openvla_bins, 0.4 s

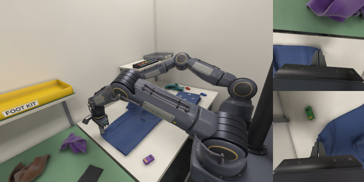R -28 74 1035, -16 78 60, 72 51 -46, 3. L -216 253 783, 0 88 48, -74 -32 59, 2. Base. Camera 563, -9 -91 -41

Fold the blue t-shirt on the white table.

127 124 127 130 127 130 0 127 127 128 130 127 129 0 128 128 128
